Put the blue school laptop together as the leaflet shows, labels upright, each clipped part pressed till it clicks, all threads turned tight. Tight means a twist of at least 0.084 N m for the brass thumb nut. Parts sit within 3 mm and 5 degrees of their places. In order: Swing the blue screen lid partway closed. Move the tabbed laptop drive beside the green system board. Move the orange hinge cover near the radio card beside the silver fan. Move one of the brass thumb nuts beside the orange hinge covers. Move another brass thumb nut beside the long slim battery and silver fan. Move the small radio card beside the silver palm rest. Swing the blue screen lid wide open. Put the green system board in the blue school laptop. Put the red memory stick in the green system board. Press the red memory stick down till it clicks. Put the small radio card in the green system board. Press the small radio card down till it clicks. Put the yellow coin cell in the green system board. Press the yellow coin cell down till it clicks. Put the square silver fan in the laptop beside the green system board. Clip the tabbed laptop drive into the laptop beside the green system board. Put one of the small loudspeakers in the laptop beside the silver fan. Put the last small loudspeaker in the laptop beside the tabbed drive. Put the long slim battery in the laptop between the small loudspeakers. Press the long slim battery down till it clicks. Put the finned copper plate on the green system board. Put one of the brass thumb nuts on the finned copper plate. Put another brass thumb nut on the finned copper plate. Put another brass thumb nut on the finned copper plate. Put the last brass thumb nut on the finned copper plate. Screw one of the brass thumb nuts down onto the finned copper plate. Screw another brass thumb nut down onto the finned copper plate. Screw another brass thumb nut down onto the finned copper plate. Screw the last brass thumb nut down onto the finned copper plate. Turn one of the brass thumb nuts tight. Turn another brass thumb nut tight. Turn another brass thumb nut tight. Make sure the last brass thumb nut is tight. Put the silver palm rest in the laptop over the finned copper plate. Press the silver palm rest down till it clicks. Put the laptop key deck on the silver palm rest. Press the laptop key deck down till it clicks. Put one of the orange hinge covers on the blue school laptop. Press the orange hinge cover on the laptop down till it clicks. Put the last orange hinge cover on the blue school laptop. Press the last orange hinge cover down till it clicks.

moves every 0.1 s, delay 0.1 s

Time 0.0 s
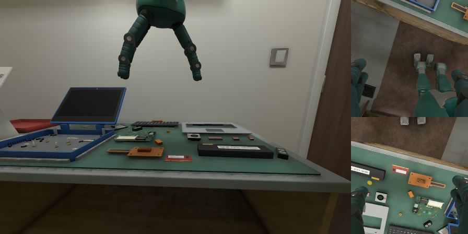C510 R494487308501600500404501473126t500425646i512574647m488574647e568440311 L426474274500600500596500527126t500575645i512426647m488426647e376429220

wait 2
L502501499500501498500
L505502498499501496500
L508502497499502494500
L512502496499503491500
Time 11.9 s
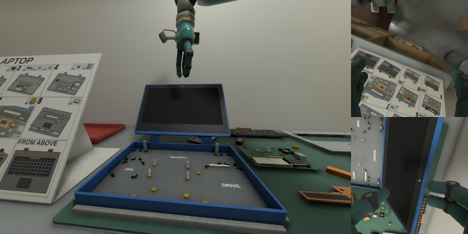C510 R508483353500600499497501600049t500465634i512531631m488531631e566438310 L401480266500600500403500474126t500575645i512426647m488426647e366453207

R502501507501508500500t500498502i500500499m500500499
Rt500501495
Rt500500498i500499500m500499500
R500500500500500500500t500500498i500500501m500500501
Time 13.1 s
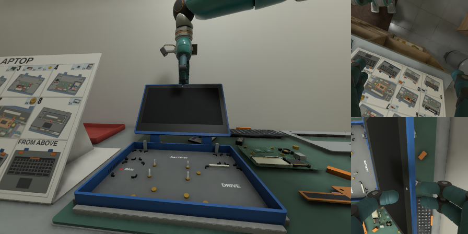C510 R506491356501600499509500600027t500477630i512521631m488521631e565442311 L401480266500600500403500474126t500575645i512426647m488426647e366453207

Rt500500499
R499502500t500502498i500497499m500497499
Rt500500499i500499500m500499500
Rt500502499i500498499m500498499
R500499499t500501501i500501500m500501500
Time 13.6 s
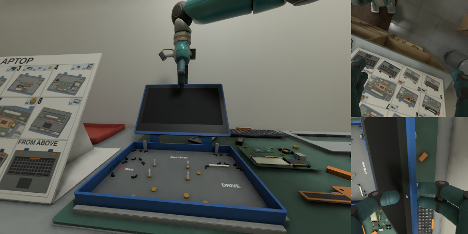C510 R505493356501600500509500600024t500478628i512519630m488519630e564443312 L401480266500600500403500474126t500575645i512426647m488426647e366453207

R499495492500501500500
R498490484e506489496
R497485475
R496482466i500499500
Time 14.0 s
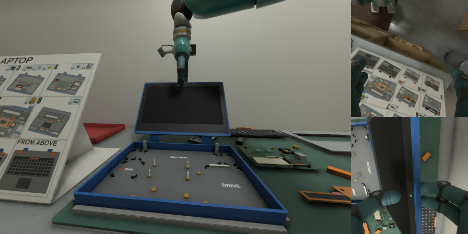C510 R505489350501600500510500600026t500479629i512521631m488522631e567439310 L401480266500600500403500474126t500575645i512426647m488426647e366453207

R495484461m500498500
R495487460i500498500
R495491459
R494495458i500497499m500497499e508490494
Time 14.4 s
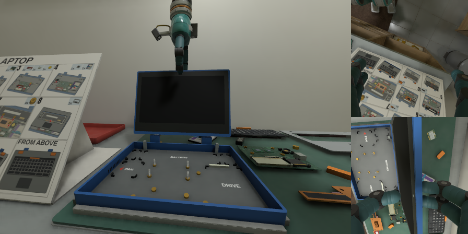C510 R503484333501600500510500600026t500479629i512521631m488522631e572435308 L401480266500600500403500474126t500575645i512426647m488426647e366453207

R494500459m500497499e508491494
R495504459i500497499m500497499
R495508460m500497499
R495511461
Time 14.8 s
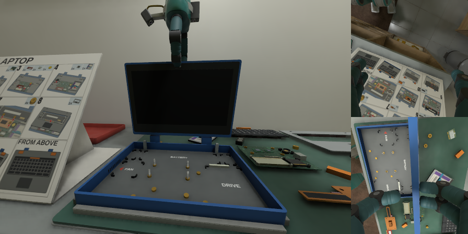C510 R502485315501600501510499600024t500479629i512520630m488520630e575432306 L401480266500600500403500474126t500575645i512426647m488426647e366453207

R495517463499500501500
R495521465
R496524468m500499500e495502502
R496524471e493501502
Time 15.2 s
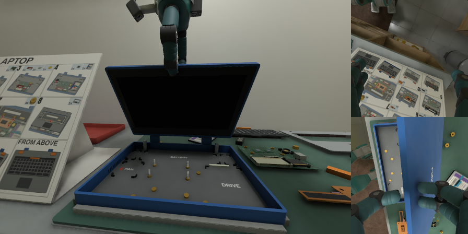C510 R500494300501600500510500600023t500479629i512519630m488519630e574433306 L401480266500600500403500474126t500575645i512426647m488426647e366453207

R497521478
R498516485i500500501
R499508493m500500501
R500502498i500501501
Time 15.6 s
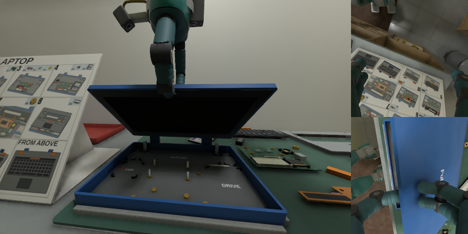C510 R499501293501600500510500600023t500479629i512519631m488519630e572434307 L401480266500600500403500474126t500575645i512426647m488426647e366453207

Rm500501501
Ri500501500
Rt500496500i500505500m500504501
R501497500t500487501i500512500m500514500
R501492501500499499500t500488501
R501486501t500493501m500508500
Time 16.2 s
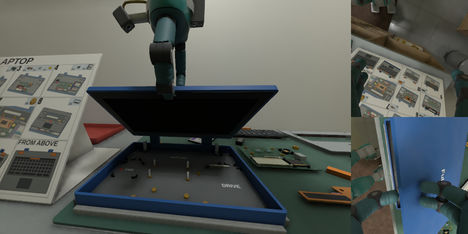C510 R500500292501600500510500600038t500471630i512526631m488527631e572433307 L401480266500600500403500474126t500575645i512426647m488426647e366453207

R500482500
R500483500t500500499
R500488500m500499500
R500494500
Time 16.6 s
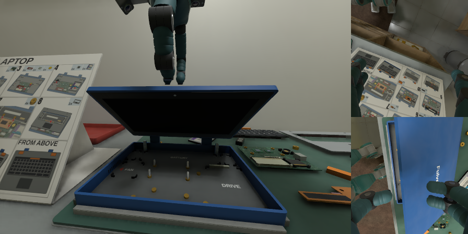C510 R500493293502600500509500600047t500467630i512531631m488532631e572431306 L401480266500600500403500474126t500575645i512426647m488426647e366453207

hold
hold
R499491504t500498503i500505505m500505505
R498483510t500494510i500509514m500510514
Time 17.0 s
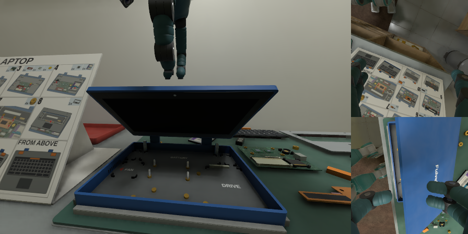C510 R500491293502600500509500600047t500467630i512531631m488531631e572430305 L401480266500600500403500474126t500575645i512426647m488426647e366453207

R495483525t500488515m500508513
R491488540m500504508e493501502
R488494549i500504504m500504504e489504504
R487498553i500503502m500503502e483507506
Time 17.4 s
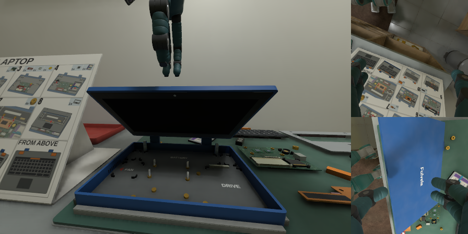C510 R496485306501600499509500600068t500456645i512541645m488541645e569431306 L401480266500600500403500474126t500575645i512426647m488426647e366453207

R487501554
R486501554
R487501554
R487501553501501501500
